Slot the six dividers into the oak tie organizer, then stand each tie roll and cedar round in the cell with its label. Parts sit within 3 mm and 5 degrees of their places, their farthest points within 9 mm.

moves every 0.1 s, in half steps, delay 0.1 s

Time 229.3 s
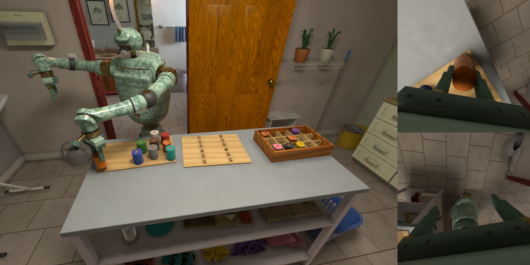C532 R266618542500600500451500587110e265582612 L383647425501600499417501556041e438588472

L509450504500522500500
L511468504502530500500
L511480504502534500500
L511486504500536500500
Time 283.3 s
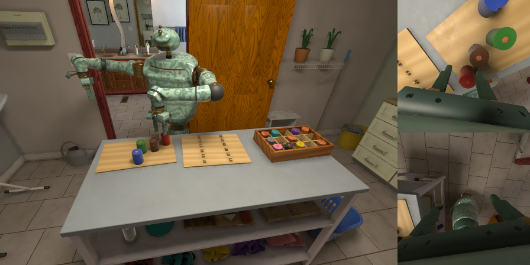C532 R323618543500600500451500587110e322582613 L447641467501600501417501555050e518581472

L460538497
L481538498
L496524499
hold
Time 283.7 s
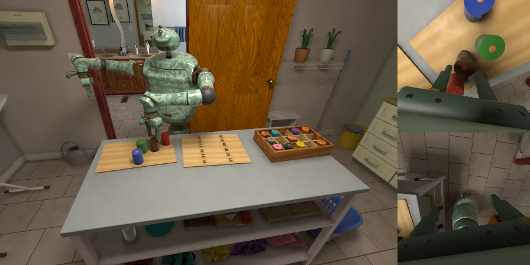C532 R323618542500600500451500587110e322582613 L441648467501600500417501556050e512585471

L502500500
hold
hold
hold
L500510500500500502512
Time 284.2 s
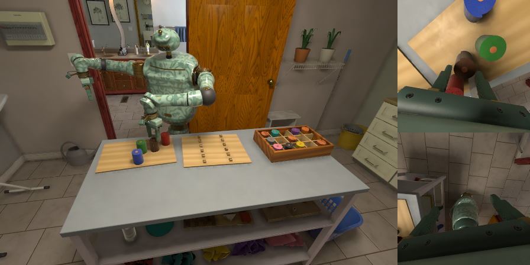C532 R323618543500600500451500587110e322582613 L441648467501600500417500556050e512586471

L498522500
L498530500
L500532500
L500530500498500500500
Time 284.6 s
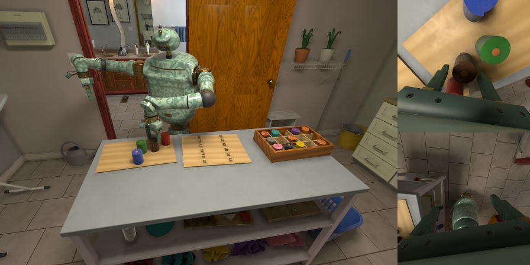C532 R323618543500600500451500587110e322582613 L440654467500600501417500556062e512589471

L500526502
L500514502
hold
L500500502
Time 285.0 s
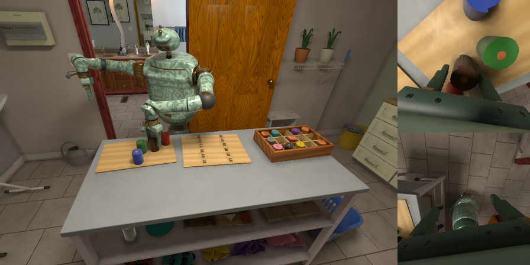C532 R323618543500600500451500587110e322582613 L440657467500600500417500556062e512592472

hold
L500500502500500500479
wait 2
L502498500500500500497
hold
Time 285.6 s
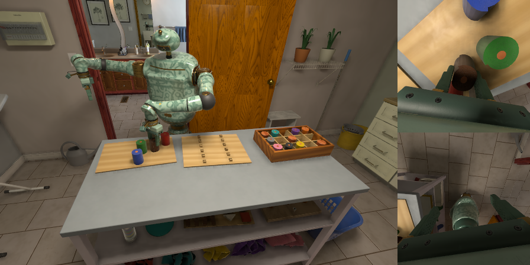C532 R323618543500600500451500587110e322582613 L440658467500600500417500556039e512592472

hold
hold
hold
L500478502
L500452500
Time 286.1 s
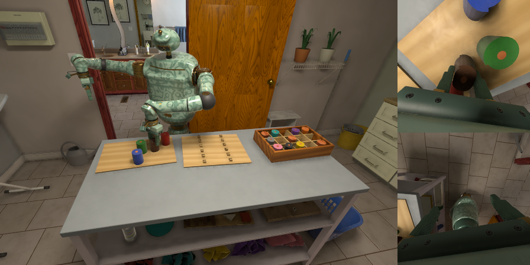C532 R323618543500600500451500587110e322582613 L441657467500600500417500556039e512591472

L502426500
L506412499500502500500
L528410496500508500500
L552422493500514500500
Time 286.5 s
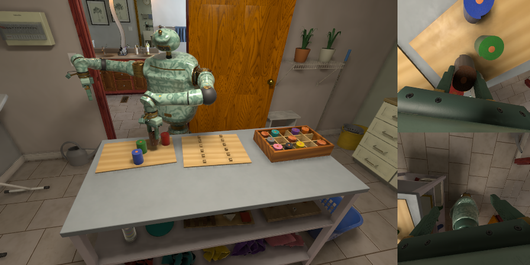C532 R323618543500600500451500587110e322582613 L441641466499600500418500557039e515580471

L579450488502518500500
L597478485502522500500
L605494483500526498500
L605498483500528498500
